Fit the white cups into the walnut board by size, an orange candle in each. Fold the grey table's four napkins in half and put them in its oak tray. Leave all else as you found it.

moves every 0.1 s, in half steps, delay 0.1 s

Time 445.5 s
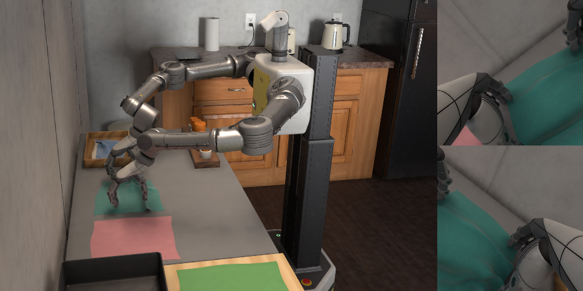C522 R415707669509600502403509477079t511503634i525598636m506599635r489599631e452635759 L428708621509600502597491523079t511496634i525401636m507402635r489401632e530639600

R496496501502500498500 L498496502502500498500
R498496500502500498500 L498496502499500496500
R498496500501500496500 L496498503499500496500
R494498503 L496498503501500496500
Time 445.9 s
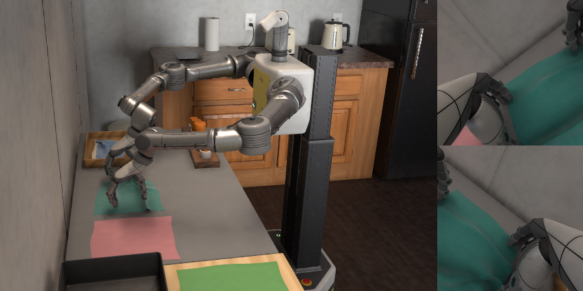C522 R414707669511599503403512477079t511503634i525598636m506599635r489599631e452636758 L427708621511599503597489523079t511496634i525401636m507402635r489401632e529639600

R494498503499500496500
R496496503 L498496502500500498500
R498496502500500498500 L498496502499500496500
R498496502502500498500 L498496502
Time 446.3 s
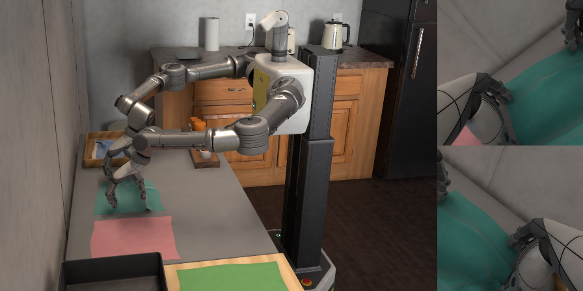C522 R413707669514599503404514477079t511503634i525598636m506599635r489599631e453637757 L427708622513599503596486523079t511496634i525401636m507402635r489401632e527639601

R496498503501500496500 L498496502502502498500
R498496502 L498496502502502498500
R498498502500500498500
L501498504500500498500
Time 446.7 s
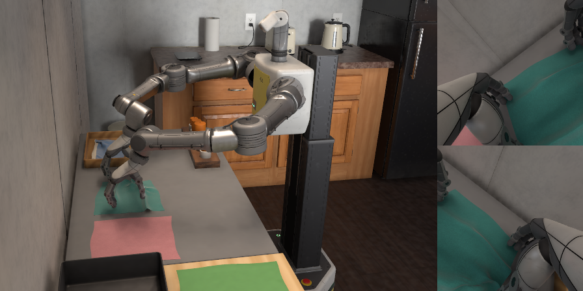C522 R412707669516599504404517477079t511503634i525598636m506599635r489599631e453637756 L426708622516599504596484522079t511496634i525401636m507402635r489401632e526639602

R500498502 L500498502
R500496502500500500500
L500496502
R501498504500500498500 L500496502500500498500
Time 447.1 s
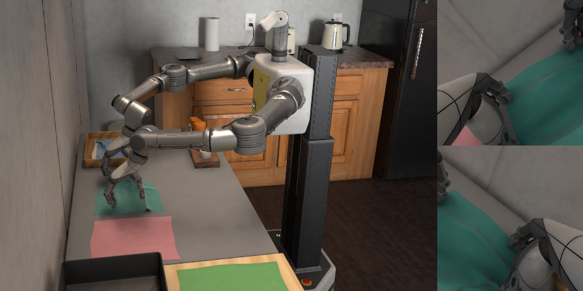C522 R412707669517598504404517477079t511503634i525598636m506599635r489599631e454637756 L426708622517599504596483522079t511496634i525401636m507402635r489401632e525640602

R501498504
hold
L503498504
hold
hold
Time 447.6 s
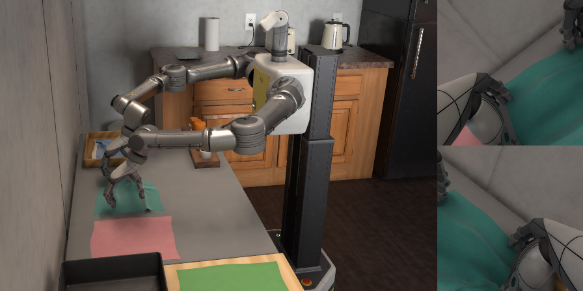C522 R411707669518598504404518477079t511503634i525598636m506599635r489599631e454637756 L426708622517598504596482522079t511496634i525401636m507402635r489401632e525640602

R503502504 L502502502
R503506504 L502506502
R502512502 L500512502
R502518502 L500514502
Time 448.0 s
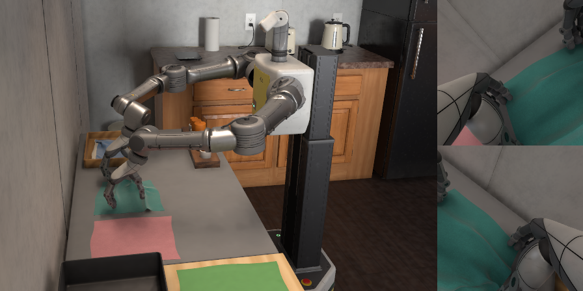C522 R412708669518598504404518477079t511503634i525598636m506599635r489599631e454638756 L426708622517598504596482522079t511496634i525401636m507402635r489401632e525640602

R503520504 L503518504
R503518504 L503516504
R503514504 L501512504
R501510504 L500508502
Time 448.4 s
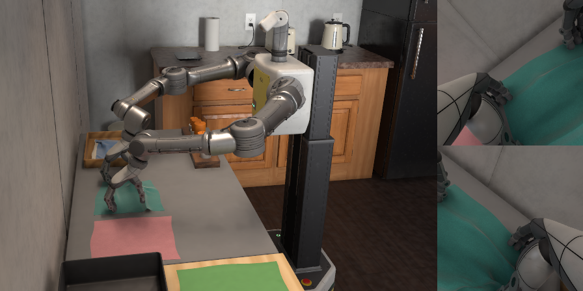C522 R412712669518598504404518477079t511503634i525598636m506599635r489599631e454640755 L426712622518598504596482522079t511496634i525401636m507402635r489401632e524642602

R500504502
R498500502
R496500501 L498500500m499499500
R494500499i500502500
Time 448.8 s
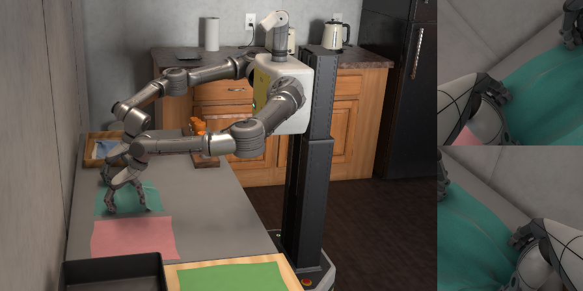C522 R411713669518598504404518477078t511503634i525597636m506598635r489599631e455641755 L426713622517598504596482522079t511496634i525402636m507402635r489401632e524642603

R489500498 L496500499
R487500498m501502501 L496500499
R485500499i500504500 L493500497i500497500
R487500498 L493500497m500498501
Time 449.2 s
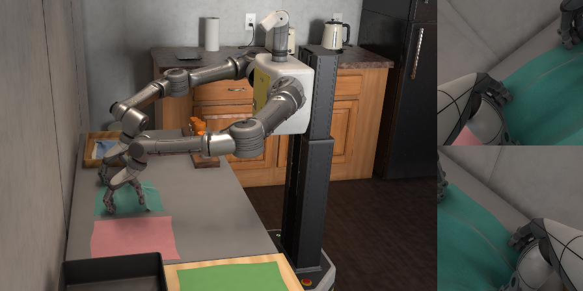C522 R410713668518598504404518477078t511503634i525596636m506598635r489599631e456642752 L425713621517598504596482522077t511497634i525404636m506402635r489401632e523643603

R487500496i500504499m500504500 L493500497i500496499
R485500497 L494500499
R485500497i500504499 L494500499i500496499
R487500498m500505501 L494500499i500499500m500495500
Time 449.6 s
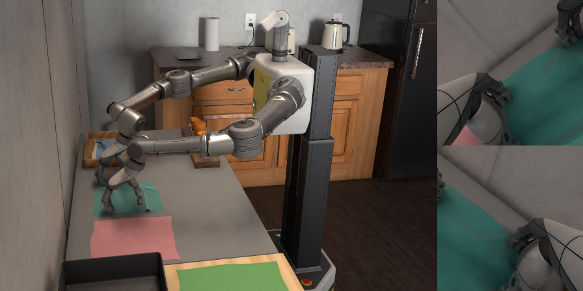C522 R406713667518598504404518477078t511503634i525598635m507597635r489599631e458642749 L424713621517598504596482522078t511497634i525401635m506404635r489401632e522643603

R490500500 L494500499i500501500m500494500
R492500501m500506501 L496500499m500493500
R492500501 L496500499m500493500
Ri501500500m500507500 Li500501501
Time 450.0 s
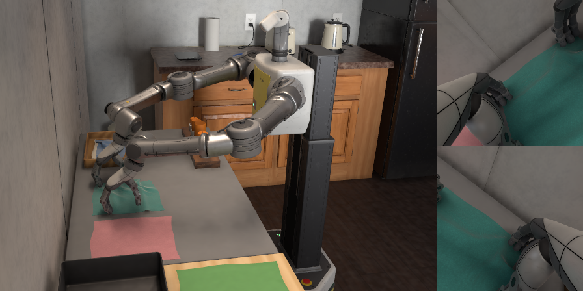C522 R404713666518598504404518477079t511503634i524601635m507596635r489599631e461643745 L423713620517598504596482522078t511497634i525401635m506404635r489401632e521643604

R500492502i500498501m500508500 L498494500i500500501m500493500
R501484504500500500500 L500486502
R501474506i500498500m500503500 L500478502m500496500
R505466505m500497500 L502472502m500502500
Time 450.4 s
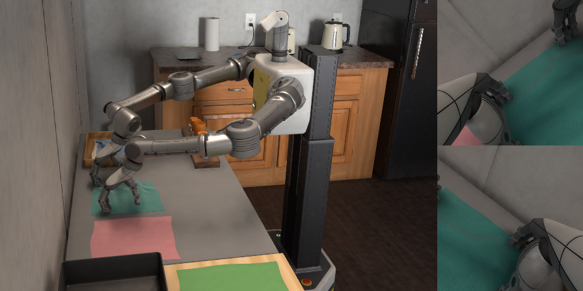C522 R402712665518598504404518477082t511503634i525600636m507603636r489599631e462642744 L422713620517598504596482522081t511497634i525401636m507397635r489401632e521643604

R507466505m500495500 L503474504m500504500
R505474505 L503480504m500504500
R503486506 L503488504
R503494506 Lm500501500
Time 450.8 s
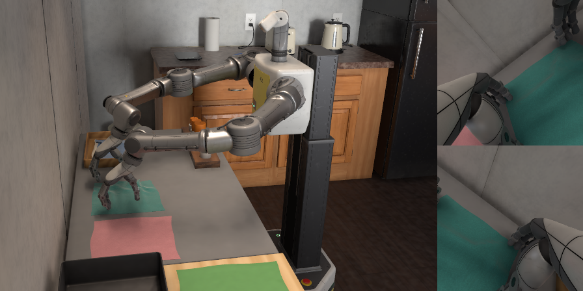C522 R403707665517598504404518477080t511503634i525599635m506599636r489599631e460639746 L422708620517598504596482522080t511497634i525401636m507400635r489401632e521641604

hold
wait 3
R505498505
R507498507
hold
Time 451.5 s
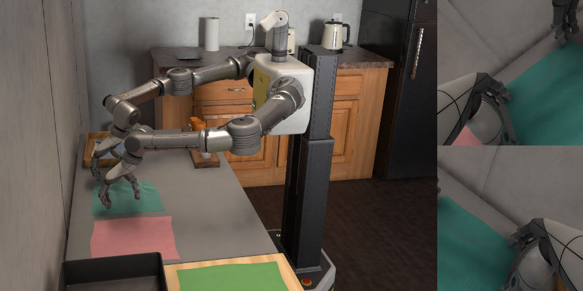C522 R403706665518598504404518477079t511503634i525599635m506599636r489599631e460639746 L422708620517598504596482522079t511497634i525401636m507401635r489401632e522641604

hold
hold
hold
R507496505500500502500 L502498502500500502500
R511496506499500504500
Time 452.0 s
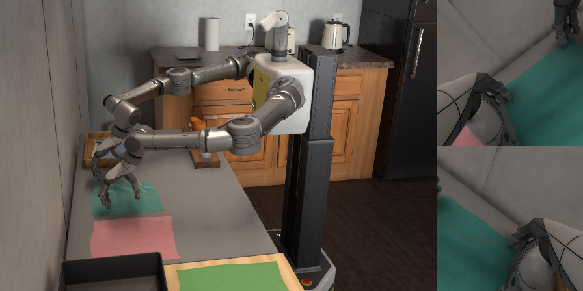C522 R403706666518598504404518477079t511503634i525599635m506599636r489599631e460639747 L422708620517598504596482522079t511497634i525401636m507401635r489401632e522641604

R514496508499500506500 L503496504498498502500
R516496507497500507500 L505496503499498504500
R518494507497500507500 L505498503499500504500
R522494508498500509500 L507500503499500504500
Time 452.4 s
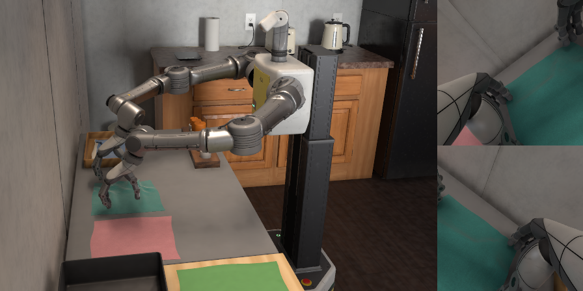C522 R405706666514599503404514477079t511504634i525599635m506599636r489599631e457637751 L422708620515599504596484523079t511497634i525401636m507401635r489401632e523640603

R524496510498500511500 L507498503499500506500
R524496510498500511500 L507498503497500507500
R524496510498500511500 L505498505497500507500
R526496507498500511500 L505498505499500506500
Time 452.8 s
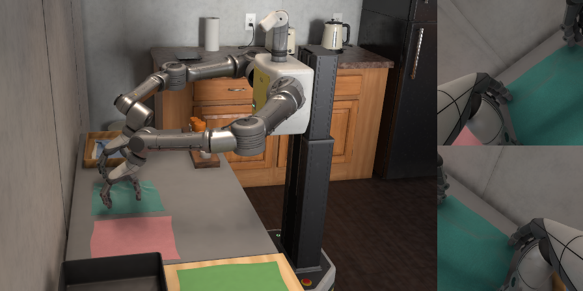C522 R409706667506600501403506477079t511504634i525599635m506599636r489599631e453635756 L423708620511599503597488523079t511497634i525401636m507401635r489401632e525640602

R524496508498500511500 L507498503499500506500
R526494507498500511500 L507498503499500506500
R526496509498500511500 L507498503499500504500
R524496510498500511500 L507498505499500504500
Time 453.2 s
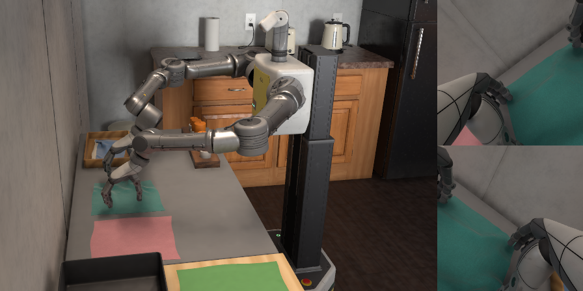C522 R413705668498600500403498477079t511504634i525599635m506599636r489599631e452632759 L424708620507600502597493523079t511497634i525401636m507401635r489401632e527640601

R524498510496500511500 L505498505499500506500
R524502508496500511500e498504502 L505500503497500507500e502506500
R523506506498500511500 L507498503497500507500e504504499
R522510506500500508500 L507498503e502504500
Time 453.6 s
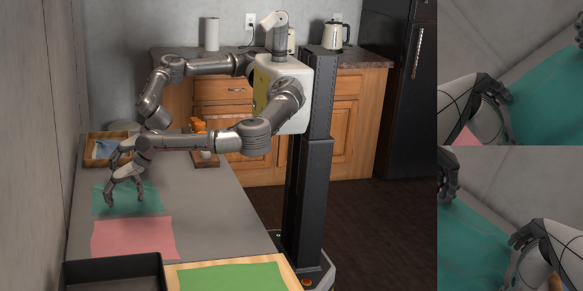C522 R417705669491600497403491477079t511504634i525599635m506599636r489599631e451630761 L424708621504600501597496523079t511497634i525401636m507401635r489401632e529640600

R519510505499500506500 L507498503499500504500e500504500
R515510503499500506500 L505500505499500504500e500506500
R511504504499500506500 L503498504e500502500
R509504504
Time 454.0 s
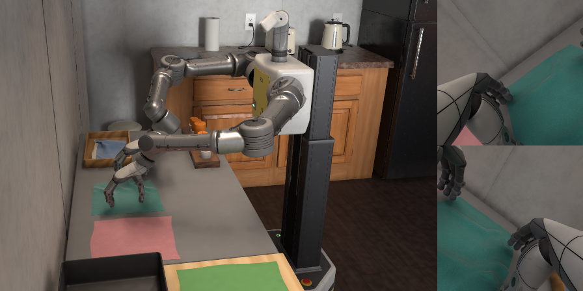C522 R421708670485599496404484477079t511504634i525599635m506599636r489599631e451630760 L425709621500600500597500523079t511497634i525401636m507401635r489401632e531640600

L503498504500500502500
R505500503
hold
hold
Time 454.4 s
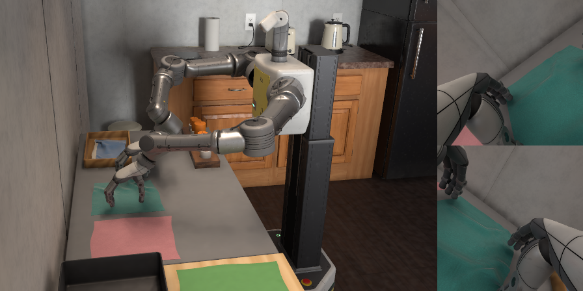C522 R422709670483598496404482477079t511504634i525599635m506599636r489599631e451630760 L425709621499600500597501523079t511497634i525401636m507401635r489401632e532640599

hold
hold
R500498502
R498498500
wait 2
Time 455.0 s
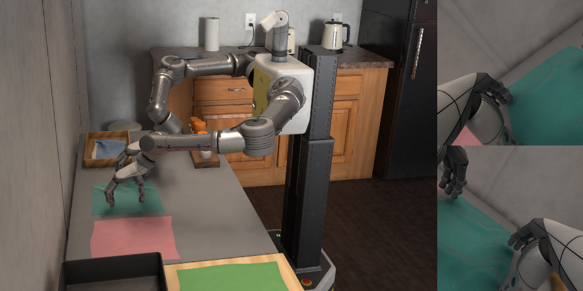C522 R422709670483598496404483477079t511504634i525599635m506599636r489599631e451630760 L425709621499600500597501523079t511497634i525401636m507401635r489401632e532640599

R502498502
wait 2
R502500502
R502504502
R503510504
R501514504
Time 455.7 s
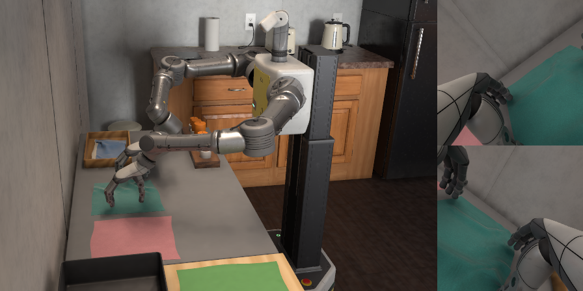C522 R422709670483598496404483477079t511504634i525599635m506599636r489599631e451631759 L425709621499600500597501523079t511497634i525401636m507401635r489401632e532640599

R501516504
R500514502
R502510502
R502508502
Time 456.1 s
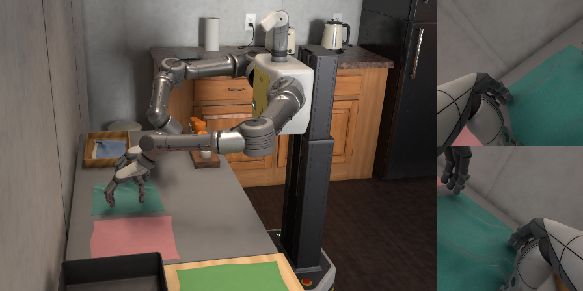C522 R422713670483598496404483477079t511504634i525599635m506599636r489599631e452633759 L425709621499600500597501523079t511497634i525401636m507401635r489401632e532640599

R503504504
R505502503
R507502505498500502500
R511502504t500498499
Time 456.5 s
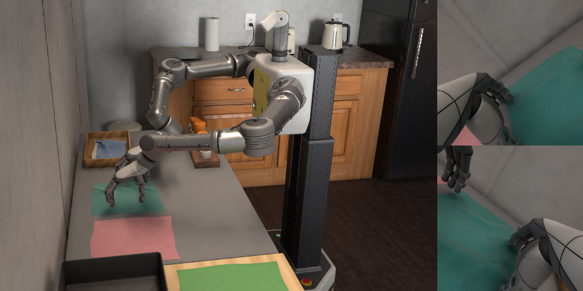C522 R422713670483599496404483477078t511505634i525599635m506599636r489599631e452633759 L425709621499600500597501523079t511497634i525401636m507401635r489401632e532640599

R513502506
R517502505t499495499
R517502505t499493500 L502496502
R517502505t499492500
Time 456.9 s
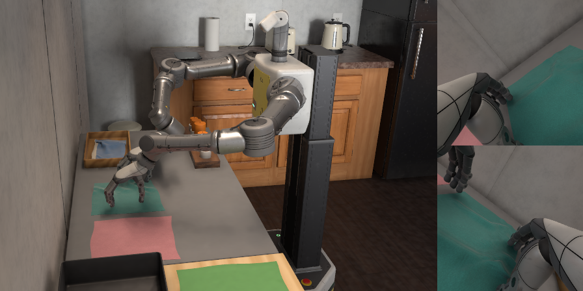C522 R424714671483598496404482477075t512508634i525599635m506599636r489599631e452633759 L425709621499600500597501523079t511497634i525401636m507401635r489401632e532640599

R518502507t499491500
R518502507t498490499
R515502505t498490499
R513502506t498490499
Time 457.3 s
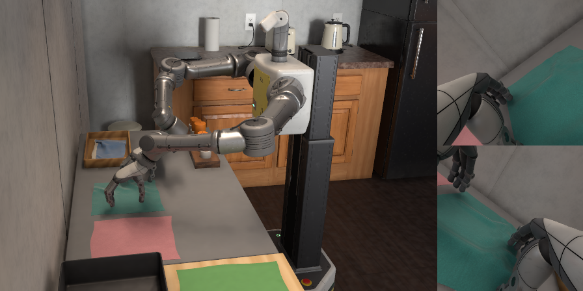C522 R427713671482598496404482477076t511507634i525599635m506599636r489599631e452632759 L425709621499600500597501523079t511497634i525401636m507401635r489401632e532640599

R511502504t499490499
R509502504
R505500503500500498500t499491499
R498498502501500496500
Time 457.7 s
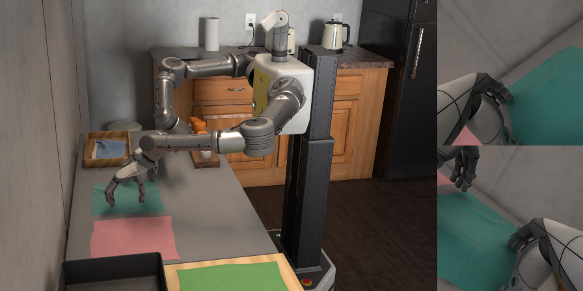C522 R429713671483598496404482477079t511503634i525599635m506599636r489599631e452632759 L425709621499600500597501523079t511497634i525401636m507401635r489401632e532640599

R488492500503502493500
R484486499502500491500t500500499
R481482497502500489500t501506501
R481482497502500487500t501507501
